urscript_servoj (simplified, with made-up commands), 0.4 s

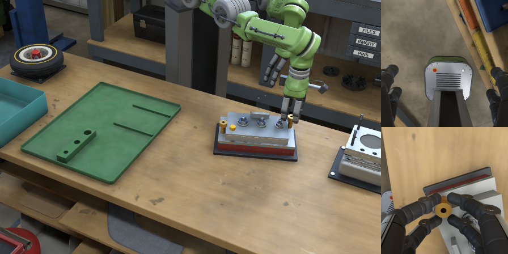R joints -5 26 48 26 137 123 -162, 631 -152 93, 0 0 -100, 56 -83 0, 7, tips 19 -12 146, 18 11 147, -18 12 147, -18 -11 147. L joints -26 -30 65 76 124 143 -120, 386 46 54, 0 0 -100, 0 -100 0, 126, tips 18 74 147, 18 -74 147, -18 -74 147, -18 74 147. Torso joints 731. Base. Camera 1514 -1118 984, -67 45 -60, 54 84 2
right: servoj([-0.0849, 0.4451, 0.8390, 0.4476, 2.3956, 2.1443, -2.8245])
right: rq_move(241)
right: set_thumb([0.019, -0.012, 0.146])
right: set_index([0.018, 0.011, 0.147])
right: set_middle([-0.018, 0.012, 0.147])
right: set_ring([-0.018, -0.011, 0.147])
left: servoj([-0.4623, -0.5280, 1.1330, 1.3209, 2.1634, 2.4919, -2.0863])
left: rq_move(0)
left: set_thumb([0.018, 0.074, 0.147])
left: set_index([0.018, -0.074, 0.147])
left: set_middle([-0.018, -0.074, 0.147])
left: set_ring([-0.018, 0.074, 0.147])
set_torso([0.731])
set_base([0.000, 0.000, 0.0000])

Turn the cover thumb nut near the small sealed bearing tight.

right: servoj([-0.0821, 0.4223, 0.8425, 0.4795, 2.3862, 2.1635, -2.7133])
right: rq_move(255)
right: set_thumb([0.019, -0.005, 0.147])
right: set_index([0.018, 0.005, 0.147])
right: set_middle([-0.018, 0.005, 0.147])
right: set_ring([-0.018, -0.004, 0.147])
left: servoj([-0.4634, -0.5290, 1.1334, 1.3217, 2.1627, 2.4921, -2.0857])
set_base([0.000, 0.000, -0.0002])
